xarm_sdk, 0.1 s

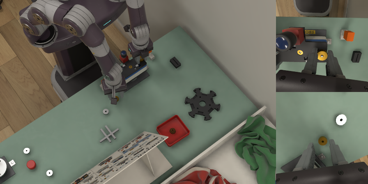R 396 -62 48, -1 0 -100, -38 -92 0, 38. L 342 111 109, 0 -1 -100, 15 99 -1, 24. Base. Camera 1168 -433 1833, -37 23 -90, 58 81 -3
right.set_servo_cartesian([396.0, -62.3, 47.7, 179.8, 0.4, -22.5])
right.set_gripper_position(347)
left.set_servo_cartesian([342.2, 110.5, 108.6, -179.4, 0.4, 171.3])
left.set_gripper_position(220)
base.move(0.0, 0.0, 0.0)

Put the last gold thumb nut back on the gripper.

right.set_servo_cartesian([395.7, -62.2, 47.9, 179.9, 0.4, -22.5])
left.set_servo_cartesian([340.3, 110.3, 108.8, -179.8, 0.1, 154.2])
left.set_gripper_position(4)
base.move(-0.1, 0.1, 0.0)
